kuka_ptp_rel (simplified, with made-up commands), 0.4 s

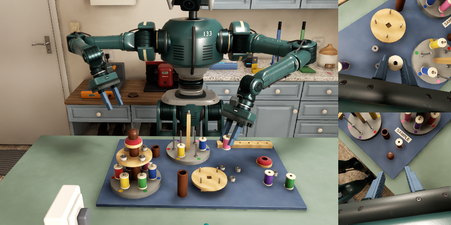R joints 116 91 -115 124 -78 65 -25, 382 -313 190, 27 39 -88, 82 -57 0, 45. L joints 92 41 -105 98 -95 47 9, 542 105 126, 33 -38 -86, -76 -65 0, 26. Torso joints 474. Base. Camera 1435 -66 643, -91 -3 -42, -3 100 -1

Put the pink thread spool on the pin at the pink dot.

R: PTP_REL {A1 0.18, A2 0.01, A3 -0.47, A4 0.01, A5 -0.15, A6 -0.23, A7 -0.05}
L: PTP_REL {A1 3.08, A2 -0.70, A3 -1.08, A4 16.95, A5 -11.95, A6 3.48, A7 22.09}
L: GRIP(0.4)
SET_torso({t1 1.5})
